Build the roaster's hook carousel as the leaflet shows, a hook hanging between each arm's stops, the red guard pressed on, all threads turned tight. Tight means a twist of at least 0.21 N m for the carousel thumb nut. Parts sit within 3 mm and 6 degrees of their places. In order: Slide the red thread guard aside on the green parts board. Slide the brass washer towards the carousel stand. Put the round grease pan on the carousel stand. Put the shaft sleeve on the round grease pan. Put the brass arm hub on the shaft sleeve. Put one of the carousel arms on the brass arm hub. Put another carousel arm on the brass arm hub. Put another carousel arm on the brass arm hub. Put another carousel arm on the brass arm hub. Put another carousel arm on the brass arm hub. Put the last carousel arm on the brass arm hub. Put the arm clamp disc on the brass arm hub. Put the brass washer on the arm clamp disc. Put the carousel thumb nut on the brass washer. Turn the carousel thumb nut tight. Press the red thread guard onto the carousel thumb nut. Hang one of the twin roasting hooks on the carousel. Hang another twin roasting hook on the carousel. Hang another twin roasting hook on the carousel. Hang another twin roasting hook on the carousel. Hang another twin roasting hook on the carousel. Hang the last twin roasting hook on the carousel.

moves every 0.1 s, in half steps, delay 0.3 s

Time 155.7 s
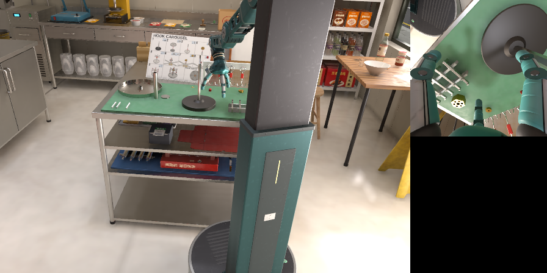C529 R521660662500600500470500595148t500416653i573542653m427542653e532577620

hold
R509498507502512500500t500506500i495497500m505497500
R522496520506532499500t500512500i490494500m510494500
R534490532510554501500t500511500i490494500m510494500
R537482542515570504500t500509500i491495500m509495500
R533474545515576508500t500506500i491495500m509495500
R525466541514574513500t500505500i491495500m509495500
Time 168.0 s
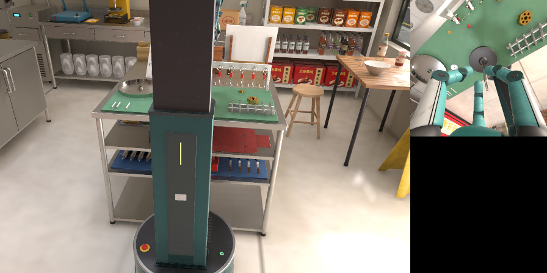C529 R507603696500600500534500406027t500478652i519511653m481511653e501592635

hold
hold
R504526514508490503500
R505556528519482508500
R509588541532480513500
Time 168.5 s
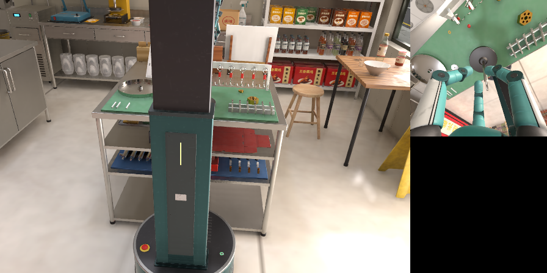C529 R506603696500600500534500406027t500478652i519511653m481511653e500593635

R512608551542482517500t500499500
R514618553550494518500
R516620551553512520500
R517620544551530520500
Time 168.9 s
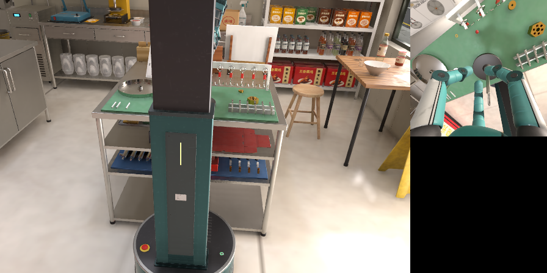C529 R507614702494599513544514411028t500478652i519511653m481511653e501598628

R516616536546544519500
R515594524532546513500m499500500
R512568515517540508500
R507536509508524503500
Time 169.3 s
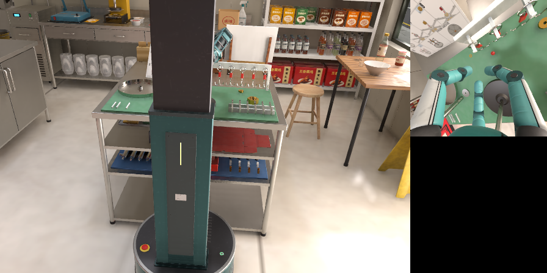C529 R510639714483586547534550421028t500477652i519511653m481511653e500607612

hold
R502502500
R500500500
hold
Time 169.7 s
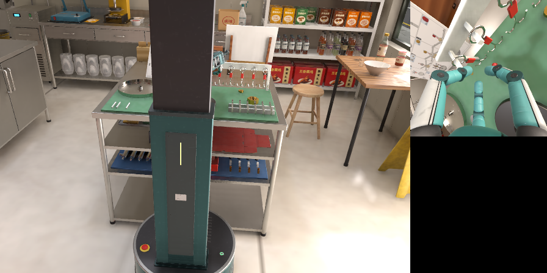C529 R512654718492577563509564424029t500477652i519511653m480511653e496609607

hold
hold
R500504500
R500514500e500516500
R500528500e500532498
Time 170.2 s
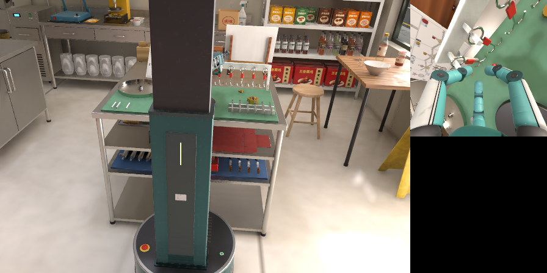C529 R513654719493577564508564424029t500477652i519511653m480511653e496609607

R500544500e500542500
R500554500e500542502
R500552500e500542502
R500544500e500542500
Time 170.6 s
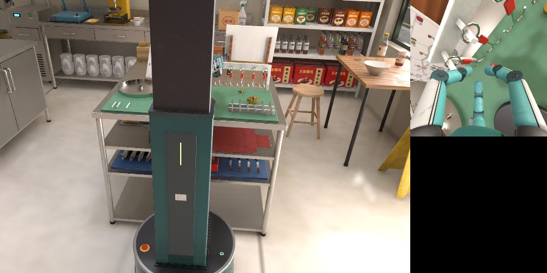C529 R513659718493576564508564424029t500477652i519511653m480511653e496613607

R500538500e500542500
R500540500e500542500
R500542500e500542500
R500542500e500542500
